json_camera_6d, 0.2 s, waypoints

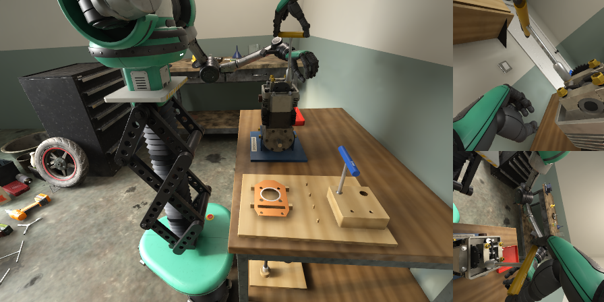R 216 -385 700, 42 62 66, -59 -36 72, 96, tips 25 -12 121, 23 116 120, 5 116 125, -15 130 111, -34 115 94. L 313 -292 848, 32 95 -4, -32 15 94, 16, tips 15 -31 124, 21 -62 125, 4 -62 125, -12 -63 122, -28 -65 109. Base. Camera 1242, -6 -86 -51
{"right": {"position": [0.216, -0.385, 0.700], "rotation": [-0.685, 0.695, -0.217, -0.594, -0.361, 0.719], "gripper": 0.096, "thumb": [0.025, -0.012, 0.121], "index": [0.023, 0.116, 0.120], "middle": [0.005, 0.116, 0.125], "ring": [-0.015, 0.130, 0.111], "little": [-0.034, 0.115, 0.094]}, "left": {"position": [0.313, -0.292, 0.848], "rotation": [-0.892, 0.287, -0.348, -0.318, 0.147, 0.937], "gripper": 0.016, "thumb": [0.015, -0.031, 0.124], "index": [0.021, -0.062, 0.125], "middle": [0.004, -0.062, 0.125], "ring": [-0.012, -0.063, 0.122], "little": [-0.028, -0.065, 0.109]}, "base": [0.000, 0.000, 0.000]}

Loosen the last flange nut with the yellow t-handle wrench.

{"right": {"position": [0.215, -0.384, 0.702], "rotation": [-0.551, 0.760, -0.346, -0.754, -0.274, 0.597], "gripper": 0.096, "thumb": [0.024, -0.002, 0.123], "index": [0.023, 0.118, 0.119], "middle": [0.005, 0.106, 0.127], "ring": [-0.016, 0.130, 0.111], "little": [-0.034, 0.116, 0.093]}, "left": {"position": [0.313, -0.292, 0.849], "rotation": [-0.893, 0.287, -0.348, -0.318, 0.148, 0.937], "gripper": 0.016, "thumb": [0.015, -0.031, 0.124], "index": [0.021, -0.062, 0.125], "middle": [0.004, -0.062, 0.125], "ring": [-0.012, -0.062, 0.122], "little": [-0.028, -0.064, 0.109]}, "base": [0.000, 0.000, 0.000]}
